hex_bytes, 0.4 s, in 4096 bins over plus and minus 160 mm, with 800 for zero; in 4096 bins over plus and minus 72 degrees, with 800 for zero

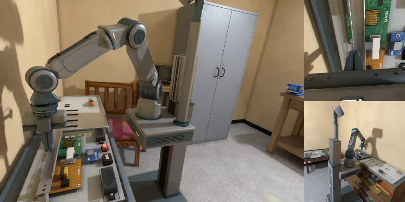R -308 334 472, 0 100 0, 93 0 38, 1. Base. Camera 417, 3 30 95, 100 -9 0

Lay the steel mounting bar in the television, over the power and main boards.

7DE7D97B48017FE80FFFF800800800
